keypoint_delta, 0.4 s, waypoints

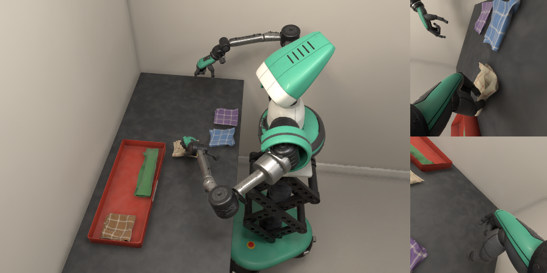R -7 1209 1543, 0 100 -1, -100 0 -5, 47, tips 15 4 124, 15 89 125, 6 43 74, -10 40 66, -21 39 59. L -99 1340 1123, -49 87 10, -12 4 -99, 0, tips 16 -38 124, 16 -54 125, 7 -45 63, -10 -43 56, -22 -42 51. Base. Camera 2229, 0 74 68, 100 0 0

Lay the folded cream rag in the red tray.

R500500500504500500496500500t500500500i500500500m500500499r500500500l500500500 L501458512499499499499500499t500495499i500504499m500500502r500500501l501501501 B500500500
